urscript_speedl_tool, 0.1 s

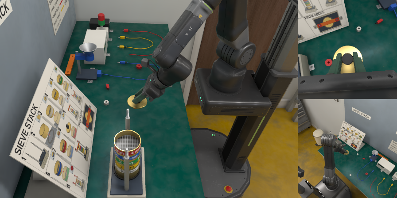R -3 670 728, -60 79 14, 23 0 97, 27. Base. Camera 1602, 4 68 73, 100 -6 0

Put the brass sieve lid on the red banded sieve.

speedl(in_tool([-0.015, -0.186, -0.163, 0.23, 0.00, -0.30]), a=5)
rq_move(254)
set_base([0.000, 0.000, 0.00])
